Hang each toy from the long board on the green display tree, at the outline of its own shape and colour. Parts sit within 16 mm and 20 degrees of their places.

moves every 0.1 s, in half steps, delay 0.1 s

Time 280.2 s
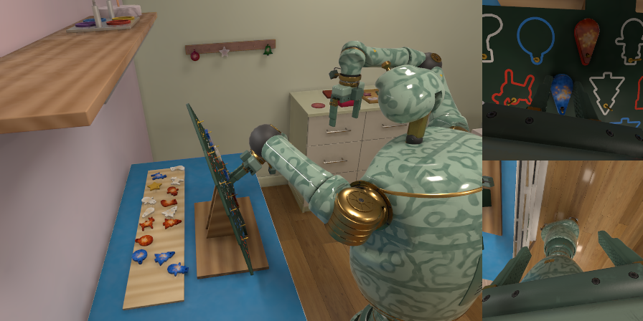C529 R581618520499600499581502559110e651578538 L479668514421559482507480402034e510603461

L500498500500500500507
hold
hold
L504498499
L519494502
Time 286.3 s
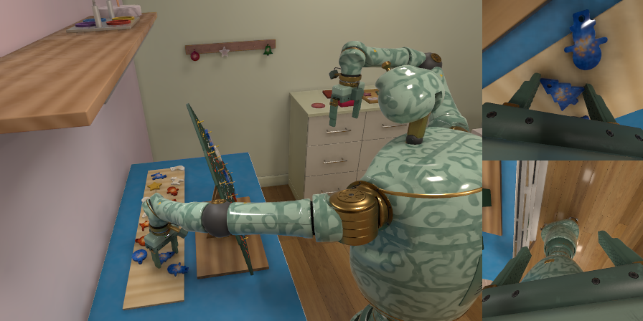C529 R581618520499600499581502559110e651578538 L425711462499600500442500419070e478634417

L499446494495512507500
L496434491490522512500e490450472
L493440487487528515500
L493452485487530517500
L494456483485530518500
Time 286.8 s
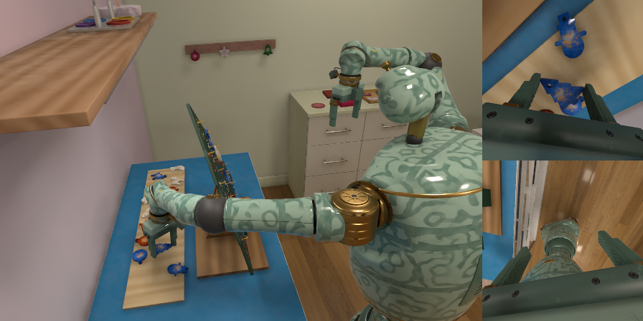C529 R581618520499600499581502559110e651578538 L424699460490599496431490428070e475625410

L494454481485530516500
L494452481485530514500
L493450479483532514500
L495448479483532514500
L495444479483530514500
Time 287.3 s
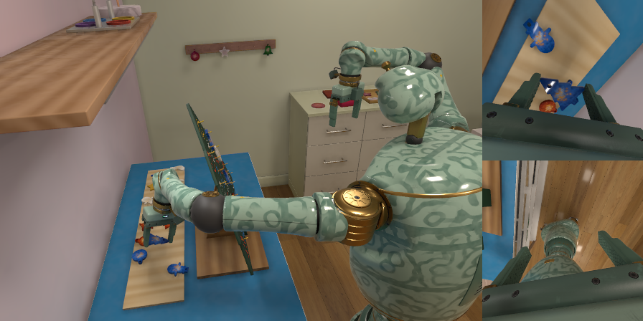C529 R581618520499600499581502559110e651578538 L422686455473595487417470454070e475618402

L498444480485530514500
L498444480484532512500
L500442482482532512500e504476470
L502442483482530512500e504478472
L502442483482530510500e505478474
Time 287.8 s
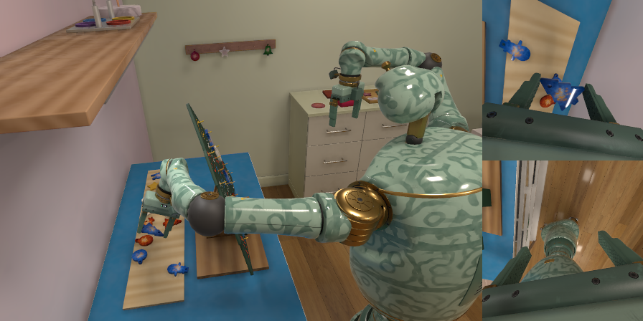C529 R581618520499600499581502559110e651578538 L421671450456588483412454486070e475612393

L505444485482532510500e504486472
L507444486482532510500e504488472
L510446488482532510500
L510444492482532510500
L515446493482532510500
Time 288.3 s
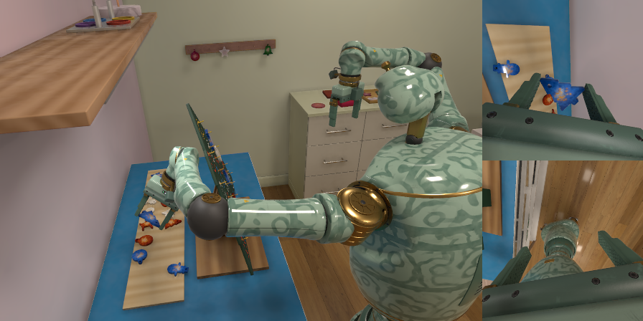C529 R581618520499600499581502559110e651578538 L423656446443580484419446520070e476608385

L517446494481532508500
L519448494481530508500
L522448497481530508500
L522450499483532508500
L527452500481532508500
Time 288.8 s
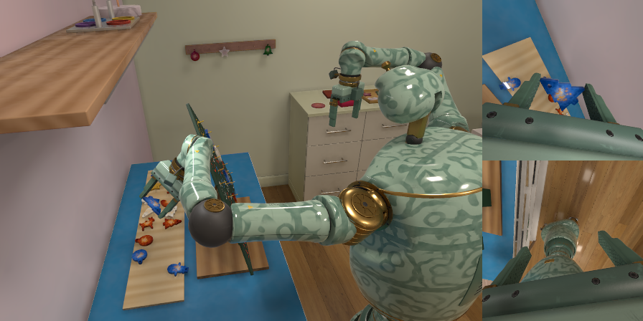C529 R581618520499600499581502559110e651578538 L427641444432572490434445552070e478606379

L529452502481530508500
L530454504481528506500
L527462502485524505500
L516478500491514504500
hold
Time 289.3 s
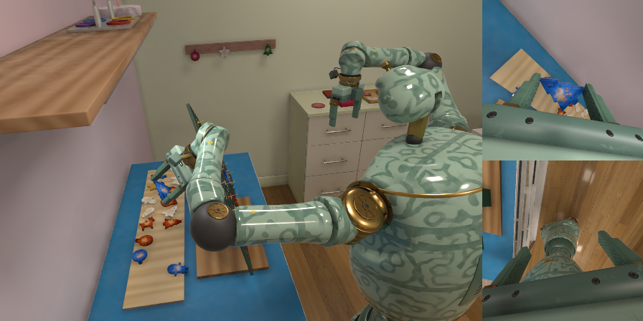C529 R581618520499600499581502559110e651578538 L435629445425567498456452576070e479605375

hold
hold
L513484503494510501500
L528470504486520503500
L538460506482526504500
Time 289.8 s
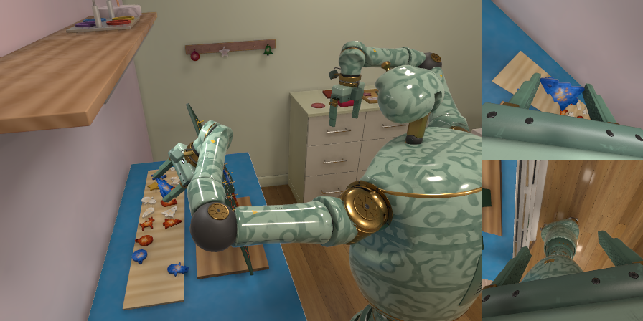C529 R581618520499600499581502559110e651578538 L436627445425566499460455580070e479605374

L543458507481528506500
L547456510479528507500e506474501
L550458512477528505500
L552460513477526505500
L554464515477526505500
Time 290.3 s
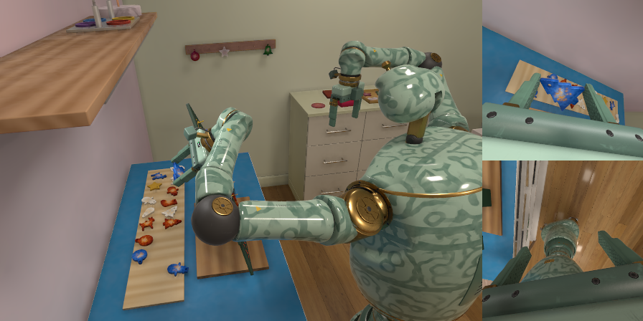C529 R581618519499600499581502559110e651578538 L448616447422562507485470594070e481599374

L557466516475526506500
L557470516475526506500
L558474520473524506500
L557480524473522506500
L557490528473522508500
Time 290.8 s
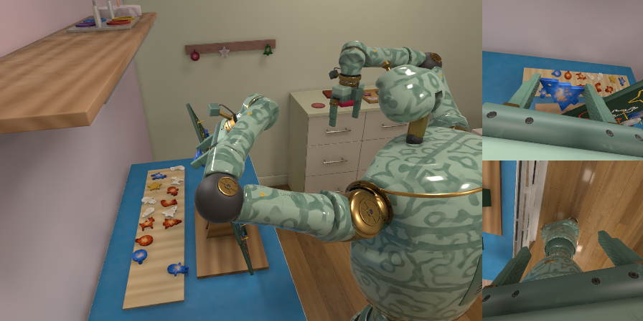C529 R581618519499600499581501559110e651578538 L463608452421560511509494599070e483590379

L554496531471520508500
L551506534469518509500
L547516539469518509500
L542526542469516509500
L535534546470514511500
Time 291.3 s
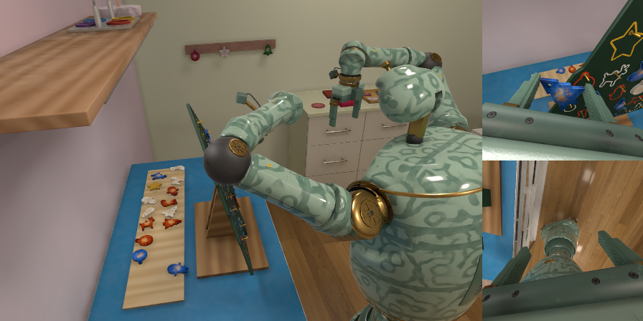C529 R581618519499600499581501559110e651578538 L476608460418556510525520595070e487578393

L529544549470514511500
L526552552468512511500
L520556551468510513500e531490594
L515556550468508513500e533500593
L508556545468506513500
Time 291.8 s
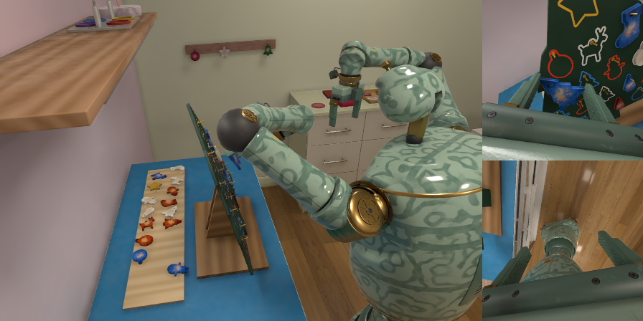C529 R581618520499600499581501559110e651578538 L485621475412548503532553579070e493573417

L503556540466504514500
L498550535466504514500
L495546532468502513500
L491538525470500513500
L490530519472500510500e524520546
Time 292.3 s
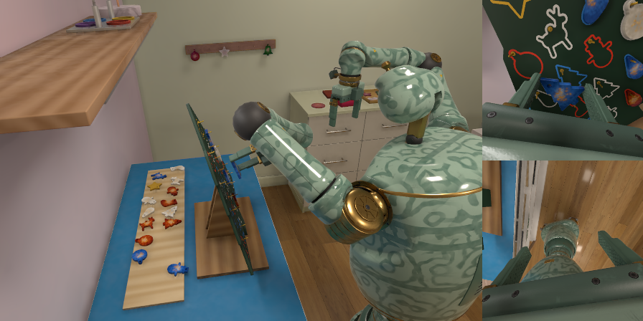C529 R581618520499600499581501559110e651578538 L485635486407535492525578557070e501579439

L494516510483500506500e518508527
hold
hold
hold
L485502497
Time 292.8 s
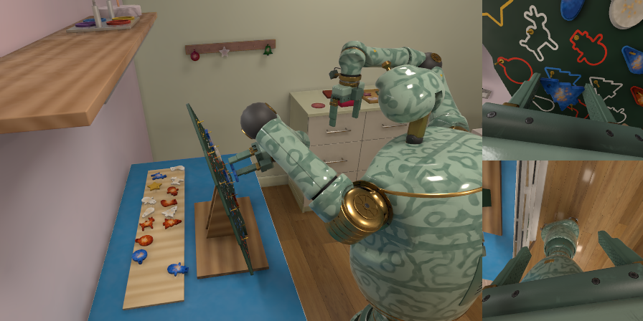C529 R581618519499600499581502559110e651578538 L484639488405529487520587546070e504582446

L472506494
L470508494
L474508495
L479506497
L479504497
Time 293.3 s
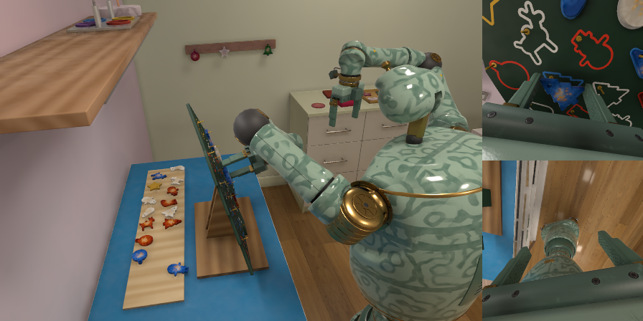C529 R581618520499600499581502559110e651578538 L478641488405529487521587546070e500585443

L485504495
L489504498
hold
L500498500
hold
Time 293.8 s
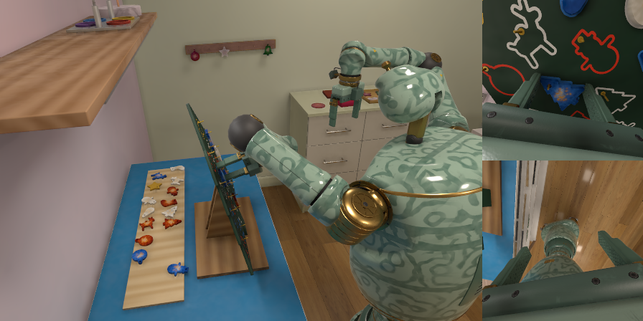C529 R581618520499600499581502559110e651578538 L474643487405529487520587546070e497588441

hold
L502500498500500500510
L500500498500500500507
L504498499
L519494502
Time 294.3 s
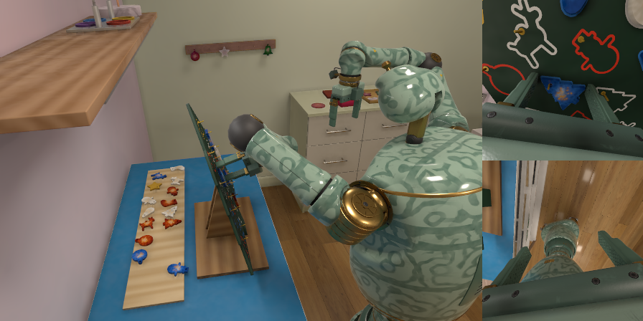C529 R581618520499600499581502559110e651578538 L474642487405529487521587546077e497588441

L537488500500500498500
L557478487506496490500
L566472467512490481463
L554472439515486474500e504446452
L533474417514486472500e479456423
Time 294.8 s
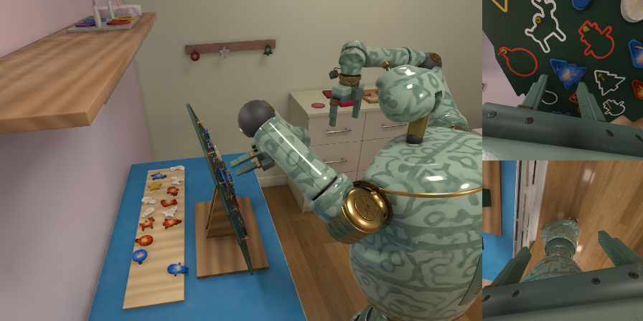C529 R581618520499600499581502559110e651578538 L487638483409539486526582551040e503579441

L513476401514486472500
L503476395515484474500
L495478395515484474500
L481480396514484472500
L464488401516482472500
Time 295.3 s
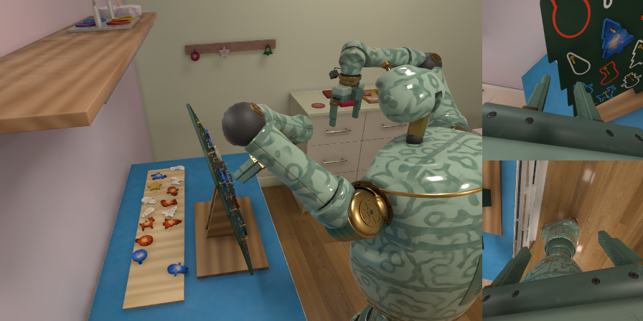C529 R581618520498600499581502559110e651578538 L488632456423562483538565566040e495570414

L449500409516482472500
L434512423516482472500
L423520437517484474500
L414532454517484474500
L411542467517484476500
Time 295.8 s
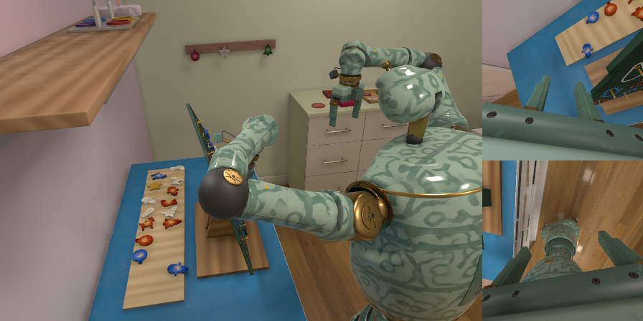C529 R581618519499600499581502559110e651578538 L472634436445582485541543581040e485588377

L410552481516484478500
L414560490514486480500
L420568501515486482500
L426578508515486484500
L440588517516486488500
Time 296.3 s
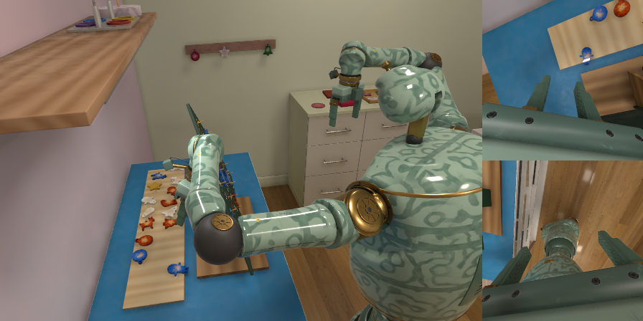C529 R581618519499600499581502559110e651578538 L449649434465593491536522591040e482606368

L454594523515486493500
L469598527514486497500
L480602531514488499500
L491604533513488501500
L497604531511488506500e490518529
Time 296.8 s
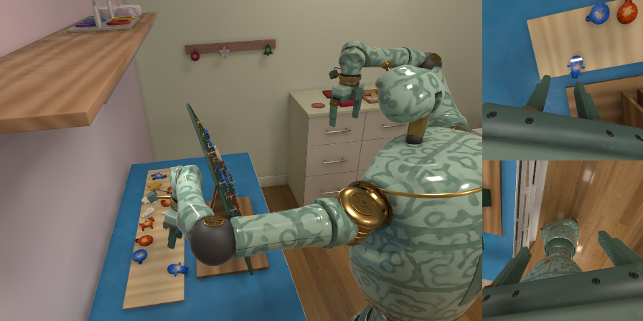C529 R581618520499600499581502559110e651578538 L440676441472596499525509596040e479612373

L502596528512488508500e490516531
L505586523512490508500
L504568518510492506500
L503550512507494505500
L503528505505496503500
